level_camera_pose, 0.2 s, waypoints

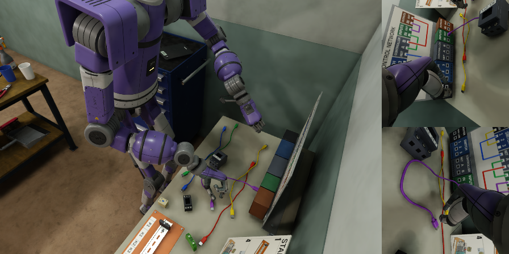R 119 821 460, 15 82 -55, 96 0 27, 5, tips 16 33 123, 16 62 124, 6 43 73, -10 40 66. L 313 739 750, 56 82 10, -17 0 98, 7, tips 15 -31 124, 15 -62 125, 6 -43 74, -10 -40 66. Base. Camera 1526, 2 70 71, 100 -2 0
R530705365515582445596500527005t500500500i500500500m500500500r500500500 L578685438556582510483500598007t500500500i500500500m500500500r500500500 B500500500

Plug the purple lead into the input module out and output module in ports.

R528705363509582443599500516010t499496501i499503501m500501500r500500501
